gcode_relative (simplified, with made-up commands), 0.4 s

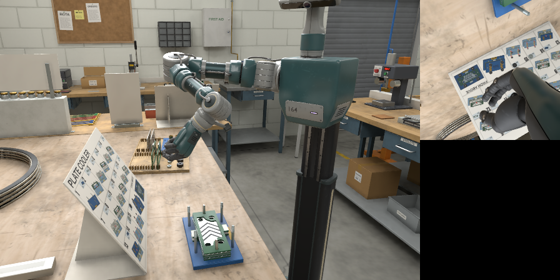R 453 -273 203, 20 -92 -32, 56 38 -74, 13, tips 15 32 125, 23 61 125, 6 61 125, -10 40 66, -21 39 60. Base. Camera 1009 478 545, -67 -67 -32, -71 71 0

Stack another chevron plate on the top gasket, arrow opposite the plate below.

G91 G1 X-15.7 Y-87.2 Z-4.1 A7.8 B-7.6 C-12.7 S13.9
